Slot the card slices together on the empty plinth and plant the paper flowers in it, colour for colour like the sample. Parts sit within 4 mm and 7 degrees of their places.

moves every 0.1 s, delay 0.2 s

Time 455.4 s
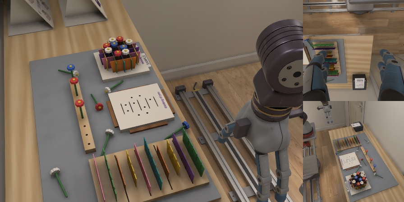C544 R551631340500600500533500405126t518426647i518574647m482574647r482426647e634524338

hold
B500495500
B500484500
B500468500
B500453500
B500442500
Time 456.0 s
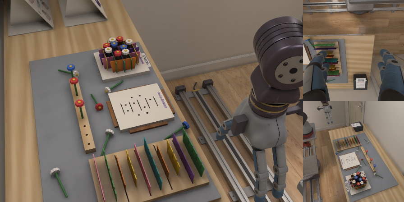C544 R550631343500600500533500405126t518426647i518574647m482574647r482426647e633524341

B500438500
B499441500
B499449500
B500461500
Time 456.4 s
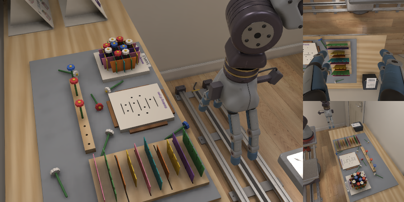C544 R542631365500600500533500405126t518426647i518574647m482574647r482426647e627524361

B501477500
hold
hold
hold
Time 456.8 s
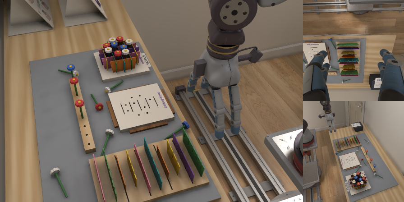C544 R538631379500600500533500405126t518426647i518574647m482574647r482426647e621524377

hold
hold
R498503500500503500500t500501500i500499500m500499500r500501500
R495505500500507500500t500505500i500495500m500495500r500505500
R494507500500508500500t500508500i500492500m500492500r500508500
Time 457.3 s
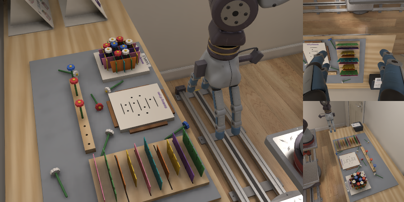C544 R538631378500600500533500405126t518426647i518574647m482574647r482426647e621524376

R494507500500509500500t500510500i500490500m500490500r500510500
R492508500500510500500t500510500i500490500m500490500r500510500
R491510500500512500500t500508500i500490500m500490500r500510500
R489512500500514500500t500506500i500489500m500489500r500511500
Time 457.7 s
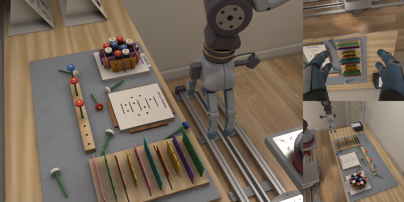C544 R536634378500600500523500403115t518434647i518565647m482565647r482435647e618524377

R489513500500516500500t500505500i500489500m500489500r500511500
R488513500500517500500t500506500i500489500m500489500r500511500
R488513501500517500500t500507500i500489500m500489500r500511500
R487514501500517500500t500508500i500489500m500489500r500511500
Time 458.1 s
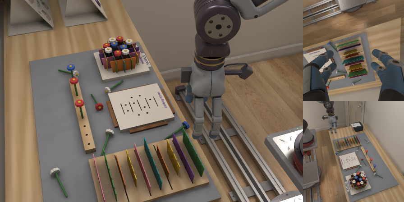C544 R532638378500600500504500400093t518444647i518553647m482553647r482447647e611524377

R487515500500518500500t500508500i500489500m500489500r500511500
R486515500500519501500t500508500i500489500m500489500r500511500
R486516500500519501500t500508500i500488500m500488500r500512500
R486515500500519500500t500508500i500488500m500488500r500512500
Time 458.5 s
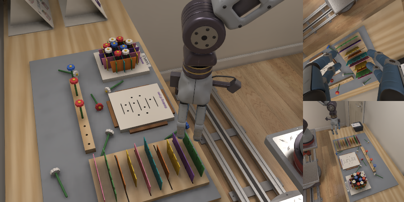C544 R527644378500600500479500402071t518453647i518540647m482540647r482460647e603525377

R486515500500519500500t500509500i500488500m500488500r500512500
R486515500500519500500t500510500i500488500m500488500r500512500
R487516500500519500500t500511500i500489500m500489500r500511500
R486515500500519500500t500512499i500494499m500494499r500506499
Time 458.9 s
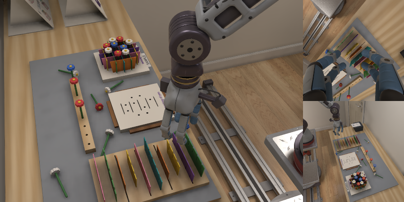C544 R521650378500600500454500411047t518463647i518526647m482526647r482474647e593527377

R487515500500519500500t500512499i500495499m500495499r500505499
R486515501500519500500t500511500
R486515501500519500500t500502499i500493498m500493498r500507498
R486515500500519501500t500509496i500483493m500483493r500517493
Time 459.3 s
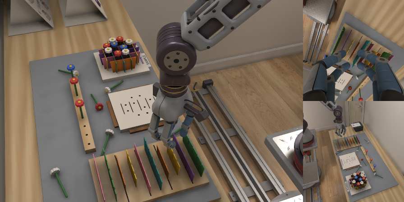C544 R516656378500600500432500426023t518477646i518517647m482517647r482483647e585529377

R488515500501519501500t500502500i500501500m500501500r500499500
R489514500501516500500t500502500i500499500m500499500r500501500
R491513500500513500500t500506498i500494498m500493497r500507497
R492512500500512500500t500499501i500505502m500505502r500495502
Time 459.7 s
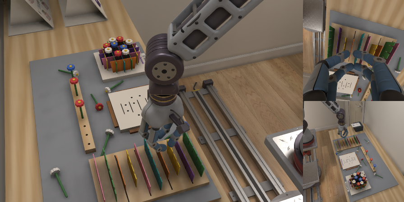C544 R510662378500600500415500447004t518486644i518506643m482507643r482493643e576533377

R494512500500511500500t500500501i500501501m500501501r500499501
R494512500500509500500t500497502i500509503m500508503r500492503
R495510500500506501500t500499501
R497508500500504501500
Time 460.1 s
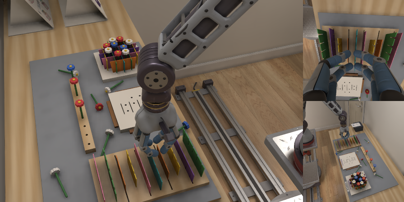C544 R507667378500600500407501463007t518486645i518510645m482510645r482490645e570535377

R499507500500501500500
R499507500
R498506500
R499504500
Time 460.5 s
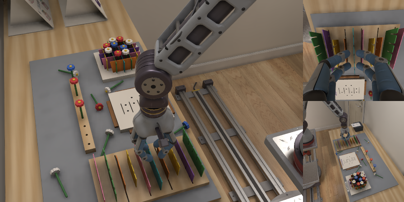C544 R506671378500600500405500469013t518485646i518514646m482515646r482485646e567537378

hold
hold
hold
hold
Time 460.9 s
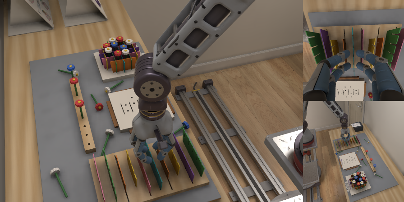C544 R505673378500600500405500468013t518485646i518514646m482515646r482485646e566538378

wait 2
R500507500
R501513499t500501500i500500501m500499500r500501500
R501515499t500505500i500496500m500495500r500505500
R501511499i500496500
R500508499t500505500i500495500m500495500r500505500
Rt500505500i500495500m500495500r500505500
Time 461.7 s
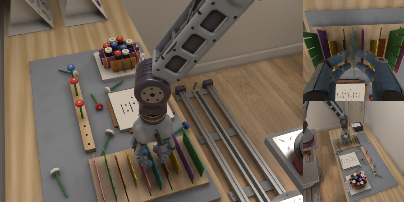C544 R505677378500600500405500468011t518486646i518514647m482514646r482486646e563540377

Rt500505500i500495500m500495500r500505500
Rt500505500i500495500m500495500r500505500
Rt500502499i500496498m500497498r500503498
Rt500506497i500490495m500490495r500509495
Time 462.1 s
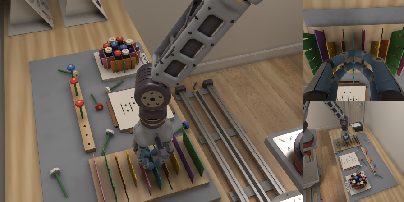C544 R505679377500600500405500468000t518492647i518509647m482508647r482492647e562540377

Rt500510495i500484492m500485492r500515492
Rt500511494i500484492m500484492r500516492
hold
Rr500515493
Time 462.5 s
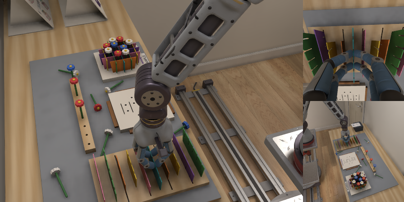C544 R505679377500600500405500468000t518494647i518507646m482507646r482493646e562540377

hold
R500498500
R500490500
R500482503
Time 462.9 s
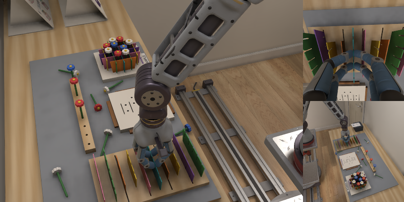C544 R505679377500600500405500468000t518494646i518507646m482507646r482494646e562540377

R497480517499500501500
R494485533498500500500
R492491550497500500500
R490496560497500500500
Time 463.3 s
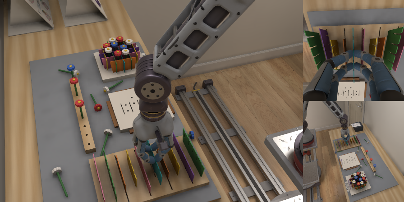C544 R505673380499600500405499468000t518494646i518507646m482507646r482494646e566538379

R490498565497500500500
R489499565498500500500
R490499565498500500500
R490499564498500500500
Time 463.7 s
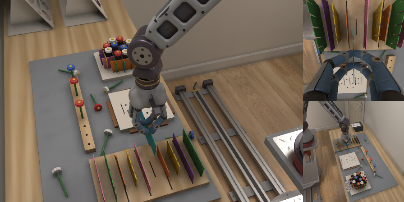C544 R501670402499600495405498468000t518494646i518507646m482507646r482494646e565540390

R491500558498500501500
R492501550498500501500
R494506534
R497510519
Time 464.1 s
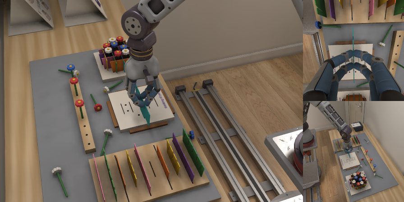C544 R497670427499600492405497468000t518494646i518507646m482507646r482494646e561545403

R499508507
hold
hold
hold
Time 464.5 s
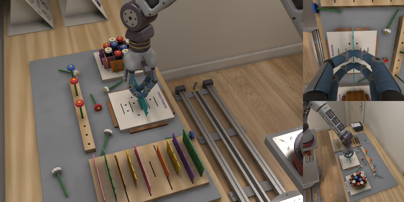C544 R495673437499600490405496469000t518494646i518507646m482507646r482494646e559549410

hold
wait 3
R499503499499499500500
R498505499
R498506500499499500500
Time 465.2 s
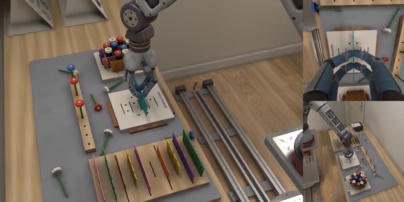C544 R495673437499600491405496468000t518494646i518507646m482507646r482494646e559549409

R499505501
R500503503
R500501506
R500501508
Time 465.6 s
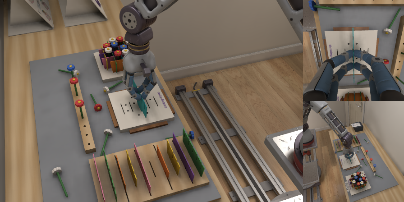C544 R494675437499599489406496467000t518494646i518507646m482506646r482494646e557550410

R500501508
R499502505501500499500
R497503501501500498500
R497504497503500498500
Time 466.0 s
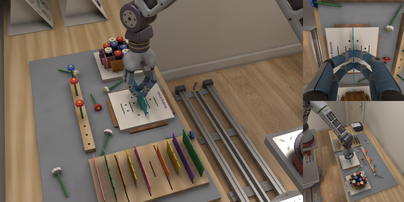C544 R494675440499599490406496467000t518494646i518507646m482506646r482494646e557551412

R499505496505500499500
R500505496506500501500
R501504496506500502500
hold
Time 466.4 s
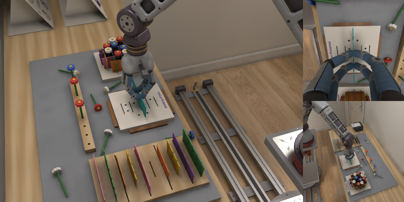C544 R494677439501600495406499467000t518494646i518507646m482506646r482494646e556552411

hold
hold
R500500500
hold
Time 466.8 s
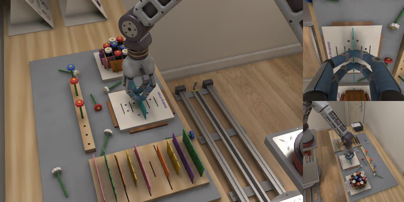C544 R494678438499600499406499467000t518494646i518507646m482506646r482494646e556550409

Rt500505498i500492497m500493497r500507497
Rt500499500i500499500m500499500r500501500
Ri500501500m500501500r500499500
hold
Rt500500499i500501499m500501499r500499499
Rt500499500i500501500
Rt500495500i500505500m500505500r500495500
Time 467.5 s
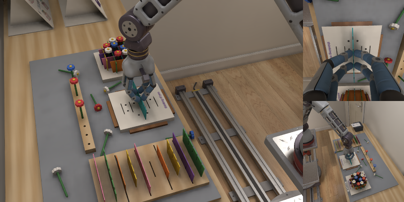C544 R494678438499600499406499467000t518492646i518508647m482508646r482492646e556550409

Rt500495500
Rt500496500
hold
Rr500499500
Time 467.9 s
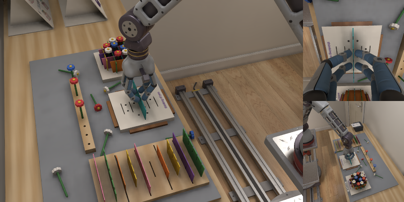C544 R494678438499600499406499467008t518488646i518512646m482512646r482489646e556550409

hold
Rm500501500
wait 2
R502489498
R505479493t500498500i500502500m500501500r500498500
R516477479
R526485464501500499500i500501500
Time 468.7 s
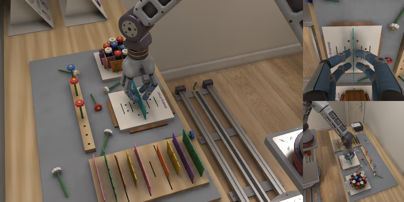C544 R494677438499600499406499467011t518487646i518513646m482514646r482487646e557550408

R535491453
R538495448
R540497446
R540498445
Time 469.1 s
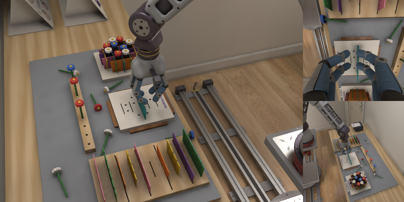C544 R503670426500600500406500467014t518485646i518515646m482515646r482485646e566541400

R540498446
R539498447
R535501452500501499500
R530505460
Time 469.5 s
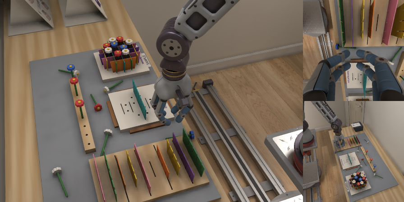C544 R520669404499600500406500467014t518485646i518515646m482515646r482485646e577533388

R519511474
R510513487
R503510496
R501504499
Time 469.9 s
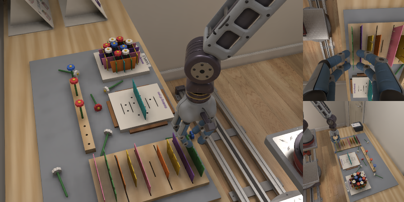C544 R532670388500600501405500468014t518485646i518515646m482515646r482485646e584530381

hold
hold
hold
hold
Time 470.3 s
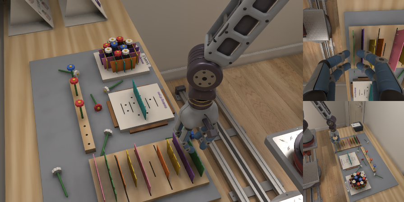C544 R533673387500600500405500468014t518485646i518515646m482515646r482485646e582530381

hold
R500506500
R500512500500500501500t500501500i500499500m500499500r500501500
R499515500t500504500i500495500m500496500r500504500
R500511500
R500507500t500504500i500495500m500496500r500504500
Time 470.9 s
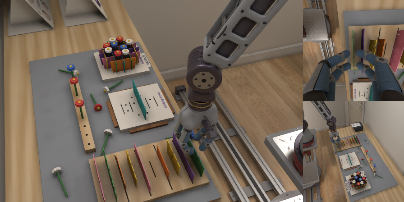C544 R533675387500600500405500468014t518485646i518515646m482515646r482485646e580531382

Rt500504500i500495500m500496500r500504500
Rt500504500i500495500m500496500r500504500
Rt500504500i500495500m500496500r500504500
Rt500504500m500495500r500504500
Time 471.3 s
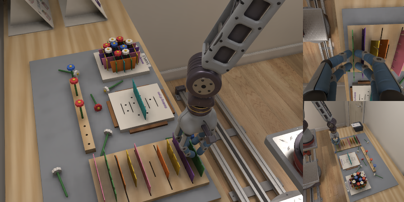C544 R533679387500600500405500468004t518490646i518509647m482510646r482489646e577533382

Rt500499500i500500499r500505500
Rt500504498i500493497m500495498r500505498
Rt500508496i500487493m500489494r500511494
Rt500512494i500482491m500484491r500516491
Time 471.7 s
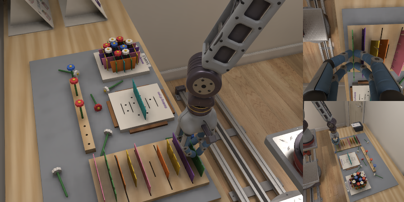C544 R533678387499600500405500468000t518491647i518508647m482507647r482492647e577533382

Rr500515492
hold
R500495500
R500486500
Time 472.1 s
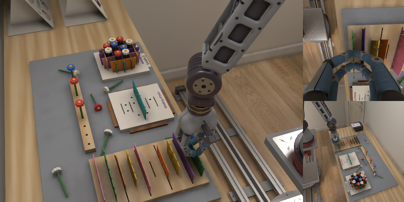C544 R533679387499600500405500468000t518493646i518506646m482506646r482493646e577533382

R498475502
R496466507
R488469520499500500500
R478482537498500500500
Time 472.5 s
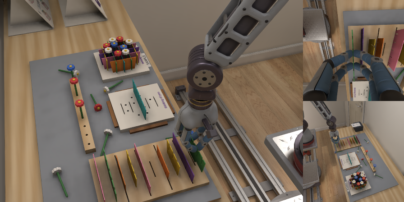C544 R532672387499600500405499468000t518493646i518506646m482506646r482493646e582531381

R470495550497500500500
R468499555497500500500
R468500556498500500500
R468501556498500500500
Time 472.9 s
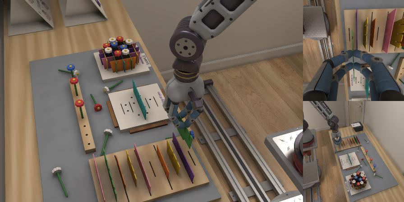C544 R523665403499600497405498468000t518493646i518506646m482506646r482493646e584530386

R468500555498500501500
R468500555498500501500i500484493
R471504549498500501500
R477513540
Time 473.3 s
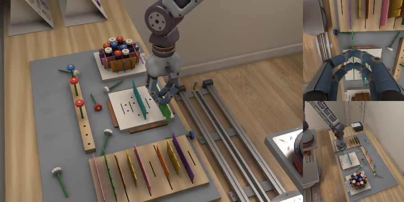C544 R510665425499600493405497468000t518493646i518506646m482506646r482493646e573536398

R485518526499500500500
R493519512
R498514503
hold
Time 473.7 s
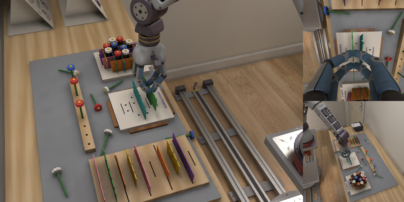C544 R501670439499600490405496468000t518493646i518506646m482506646r482493646e564545409

hold
hold
hold
hold
hold
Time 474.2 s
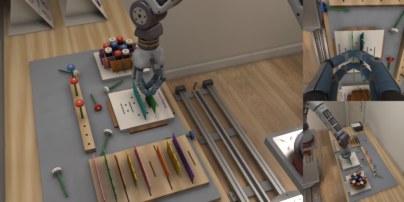C544 R501672439499600491405496468000t518493646i518506646m482506646r482493646e562547410

hold
R500503500
R499506500499500500500
R499507500
R500505501
R500503503
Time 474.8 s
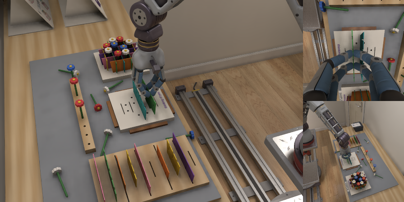C544 R501674439499599490405496468000t518493646i518506646m482506646r482493646e562547411

R500501506
R500501508
R500501508
R499502504500500499500
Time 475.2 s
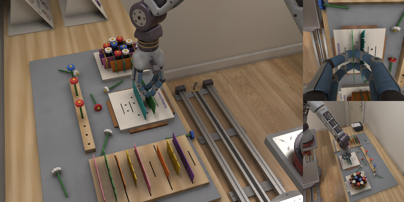C544 R501675441499599490405496468000t518493646i518506646m482506646r482493646e561548412

R498503501501500499500
R498504498503500499500
R498505496505500499500
R499505495506500500500
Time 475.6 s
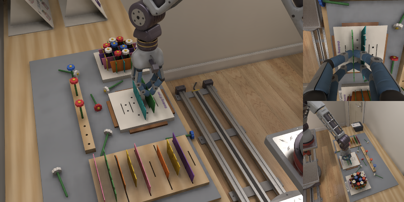C544 R500676442500600491405497468000t518493646i518506646m482506646r482493646e560549413

R501504495506500501500
hold
hold
hold
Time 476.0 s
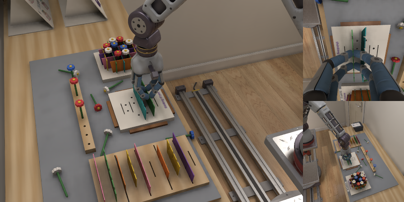C544 R500677441499600498405499468000t518493646i518506646m482506646r482493646e559548410

hold
Rt500505498i500492497m500493497r500508497
Rt500501500i500499500m500499500r500501500
Rt500499500i500501500m500501500r500499500
hold
Rt500499499i500501499m500500499r500499499
Rm500501499
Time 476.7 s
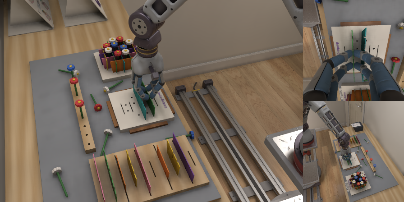C544 R500677440499600499405499468000t518491647i518507647m482508646r482492646e560548410

Rt500495500i500505500m500505500r500495500
Ri500506500m500506500r500495500
Rm500505501r500496501
hold
hold
